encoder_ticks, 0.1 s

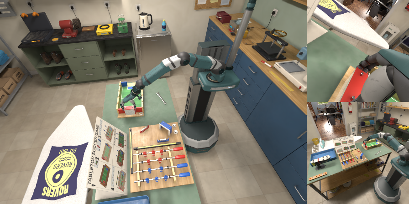R joints 81 59 61 22 16, 199 -744 96, 17 -1 -99, -7 -100 0, 81, tips 15 -1 124, 21 95 125, 4 95 125. Torso joints 680. Base. Camera 1039 -604 1053, -67 5 -74, 12 99 -4
2972,2719,2746,2294,2229,81,15,-1,124,21,95,125,4,95,125,680,0,0,2048

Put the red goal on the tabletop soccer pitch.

2972,2724,2747,2289,2230,66,17,19,124,20,81,126,4,88,125,680,0,0,2048
